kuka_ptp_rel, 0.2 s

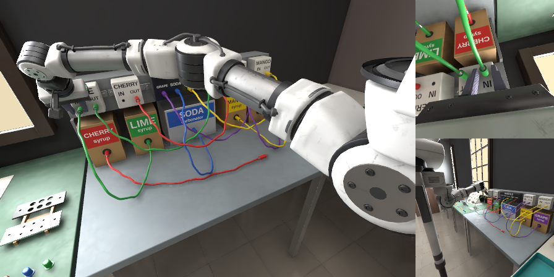R joints -9 102 -96 57 66 -76 71, 906 400 263, 64 -1 -77, 2 100 0, 28. Torso joints 645. Base. Camera 184 253 499, 77 -34 -54, -43 -90 -5

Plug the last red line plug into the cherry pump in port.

PTP_REL {A1 1.06, A2 2.10, A3 -0.18, A4 3.16, A5 1.44, A6 -1.64, A7 1.94}
